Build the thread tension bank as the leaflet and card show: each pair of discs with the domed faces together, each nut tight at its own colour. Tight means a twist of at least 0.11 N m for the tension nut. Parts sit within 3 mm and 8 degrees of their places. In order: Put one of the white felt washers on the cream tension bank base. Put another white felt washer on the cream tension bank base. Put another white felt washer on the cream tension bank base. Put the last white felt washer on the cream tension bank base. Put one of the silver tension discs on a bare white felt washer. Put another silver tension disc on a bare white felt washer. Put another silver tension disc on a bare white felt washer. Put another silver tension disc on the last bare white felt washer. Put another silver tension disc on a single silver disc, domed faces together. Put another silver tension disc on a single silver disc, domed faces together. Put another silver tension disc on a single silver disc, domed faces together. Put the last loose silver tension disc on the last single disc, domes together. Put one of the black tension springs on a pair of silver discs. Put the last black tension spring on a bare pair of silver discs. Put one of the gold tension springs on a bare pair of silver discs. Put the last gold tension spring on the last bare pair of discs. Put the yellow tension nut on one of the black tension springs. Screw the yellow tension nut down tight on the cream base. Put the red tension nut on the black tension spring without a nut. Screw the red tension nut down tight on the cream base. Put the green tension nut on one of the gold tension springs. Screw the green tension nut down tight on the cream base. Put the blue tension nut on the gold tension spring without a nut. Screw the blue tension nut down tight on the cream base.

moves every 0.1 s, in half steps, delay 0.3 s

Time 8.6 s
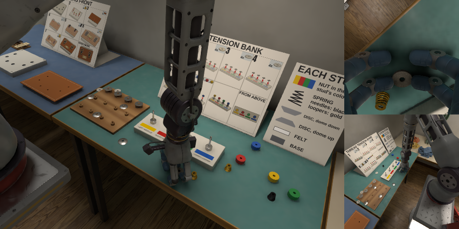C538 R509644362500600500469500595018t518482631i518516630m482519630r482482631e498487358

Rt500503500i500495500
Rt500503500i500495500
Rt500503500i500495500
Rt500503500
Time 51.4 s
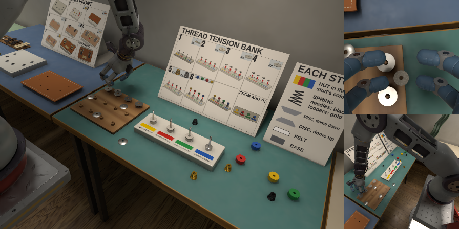C538 R447629469461587530561500579035t518475631i518525631m482526631r482475630e452493407

R500510498500498500500
R500520496500496500500
R500530496
R500534498
R500534500
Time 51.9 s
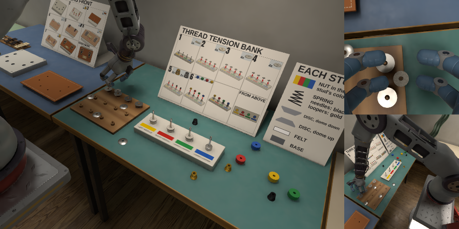C538 R447631468460587530560500580035t518475631i518525631m482526631r482475630e453494407

R500526500
R500514500
hold
hold
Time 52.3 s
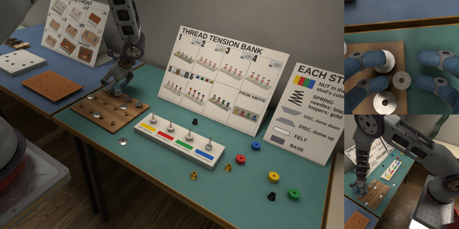C538 R447637468460587530560500580035t518475631i518525631m482526631r482475630e454500410

Rt500504500i500496500m500496500r500503501
Rt500506500i500495500m500495500r500505501
Ri500495500m500495500r500505500
Ri500495500m500495500r500505500
Rt500502500i500495500m500495500r500505500
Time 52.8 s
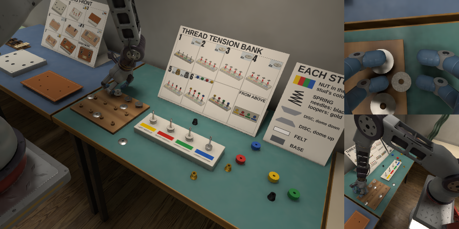C538 R447638468460587530560500580031t518477631i518524631m482524631r482476631e454500410

Ri500495500m500495500r500505500
Rt500503500i500495500m500495500r500505500
Rt500503500i500495500m500500499r500500499
Rt500504500i500495500m500500499r500500499
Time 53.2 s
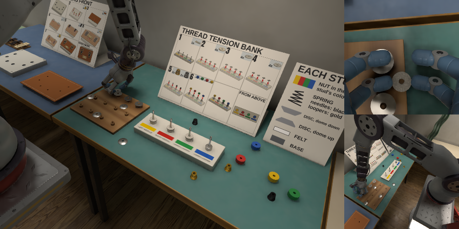C538 R447638468460587530560500580021t518481631i518518631m482518631r482481631e454500410

R500502500t500504500i500495500
Rt500504500i500495500
Rt500504500i500495500
Rt500503500i500495500
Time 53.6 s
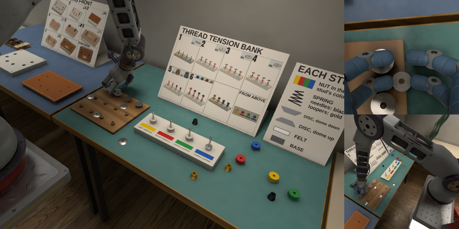C538 R447638468460587530560500580011t518485631i518512631m482518631r482481631e454500410

Rt500503500i500496500
Rt500503500
Rt500504500
hold
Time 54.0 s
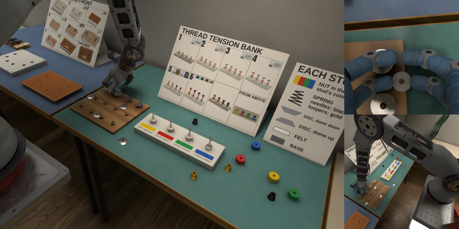C538 R447638468460587530560500580001t518490631i518506631m482518631r482481631e454500410

Rt500504499
Rt500500498i500496498m500497499r500503499
Rt500502497i500493496m500494498r500506498
hold
